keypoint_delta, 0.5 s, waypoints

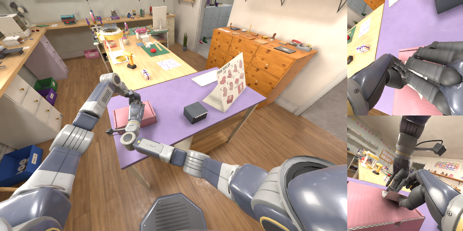R -223 499 484, -12 59 80, 8 -79 60, 37, tips 14 17 124, 21 69 126, 4 69 125, -13 70 122, -27 72 109. L -247 533 530, -11 98 -19, -54 -22 -81, 11, tips 15 -35 124, 21 -61 126, 4 -60 125, -12 -60 122, -28 -62 109. Base. Head -10 49. Camera 1428, 0 76 65, 100 0 0

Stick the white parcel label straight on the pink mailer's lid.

R504503491500493505499506495t502509501i500500500m500500500r500500500l500500500 L499505499497499495502502502t500500500i500496501m500500500l500500500 B500500500 E501500
